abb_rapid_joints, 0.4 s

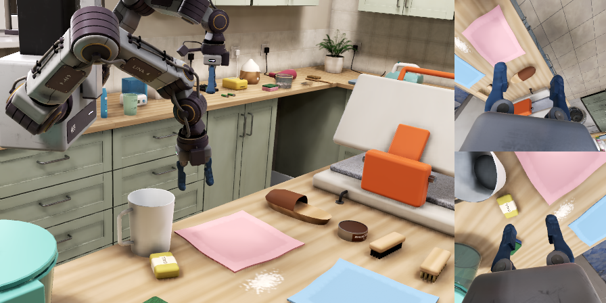R joints 142 29 34 114 41 -28 60, 388 -185 220, 9 12 -99, 94 31 13, 49. L joints 151 9 43 85 67 -62 -28, 399 147 375, 0 0 -100, 0 100 0, 72. Torso joints 687. Base. Camera 462 -1328 671, -1 95 -31, 100 2 6
T_ROB_R: MoveAbsJ [142.3,28.7,34.4,113.8,41.1,-27.7,59.9], vmax, fine, tool0;
T_ROB_R: g_MoveTo 49.0;
T_ROB_L: MoveAbsJ [151.3,9.0,42.7,84.8,67.1,-62.4,-27.9], vmax, fine, tool0;
T_ROB_L: g_MoveTo 72.0;
Set_torso [686.6];
Set_base [0.0,0.0,0.0];

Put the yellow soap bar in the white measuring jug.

T_ROB_R: MoveAbsJ [138.2,45.1,25.6,111.2,34.0,-35.9,44.6], vmax, fine, tool0;
T_ROB_R: g_MoveTo 63.3;
Set_base [0.0,-0.1,0.0];
